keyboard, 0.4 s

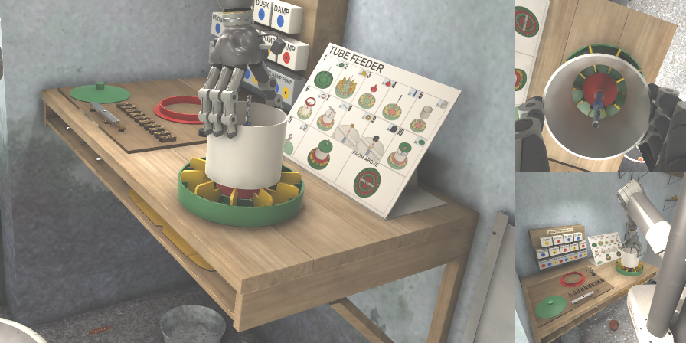R 18 409 1220, 17 98 -11, -65 3 -76, 152, tips 0 -96 174, 30 75 178, 0 81 178, -30 76 178. Camera 1433, 4 40 92, 100 -10 0

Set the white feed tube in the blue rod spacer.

> f17 x13 thumb 0 -10 -3 index 0 3 0 middle 0 9 -2 ring 0 6 -1
